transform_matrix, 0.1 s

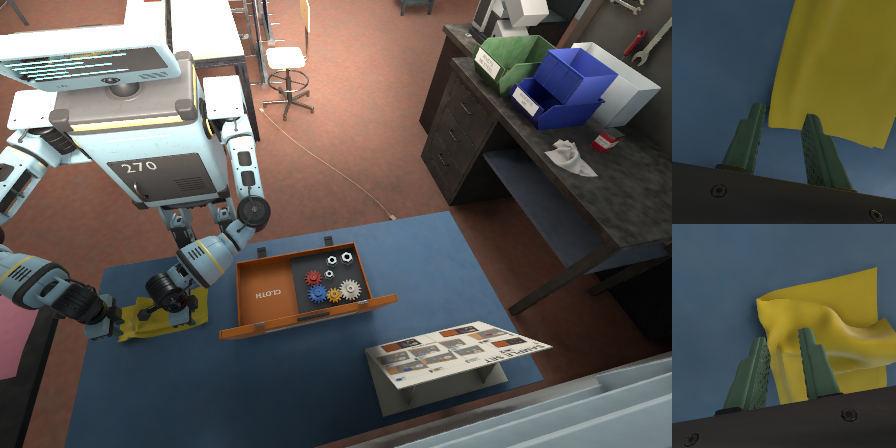R 490 -182 70, 0 -1 -100, -100 -7 0, 25. L 499 27 64, 0 0 -100, -100 -7 0, 32. Base. Camera 904 353 1041, -55 18 -81, 23 97 5
right matrix: 0.070 -0.998 0.004 0.490 -0.997 -0.070 -0.012 -0.182 0.012 -0.003 -1.000 0.070; gripper: 0.025
left matrix: 0.066 -0.998 0.002 0.499 -0.998 -0.066 -0.002 0.027 0.002 -0.002 -1.000 0.064; gripper: 0.032
base: 0.000 0.000 0.000

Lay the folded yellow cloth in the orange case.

right matrix: 0.225 -0.974 0.001 0.477 -0.974 -0.225 -0.004 -0.194 0.004 0.000 -1.000 0.084
left matrix: 0.213 -0.977 0.003 0.490 -0.977 -0.213 -0.001 0.017 0.002 -0.002 -1.000 0.073; gripper: 0.035
